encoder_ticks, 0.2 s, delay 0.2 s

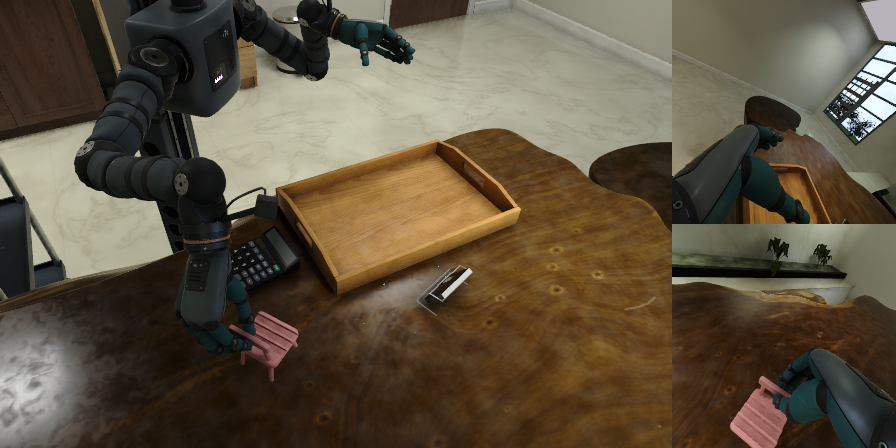R joints 64 76 -41 69 48 -86 83, 449 -602 168, 34 10 -93, -3 -99 -12, 3, tips 16 37 124, 22 56 125, 4 54 124, -12 51 121, -27 53 109. L joints 39 29 -21 141 14 -93 112, 479 102 277, 67 -67 -33, -71 -71 0, 96, tips 15 12 123, 21 -106 124, 4 -106 125, -13 -107 122, -28 -104 102. Torso joints 609. Camera 676 -915 736, -21 69 -69, 95 31 1
2776,2911,1586,2828,2595,1065,2994,3,16,37,124,22,56,125,4,54,124,-12,51,121,-27,53,109,2487,2377,1805,3658,2204,985,3328,96,15,12,123,21,-106,124,4,-106,125,-13,-107,122,-28,-104,102,609

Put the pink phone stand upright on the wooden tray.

2795,2912,1598,2869,2608,1035,2971,0,18,55,117,20,44,121,4,48,122,-12,49,120,-27,52,109,2487,2377,1806,3658,2205,985,3328,96,15,12,123,21,-106,124,4,-106,125,-13,-107,122,-28,-104,102,609
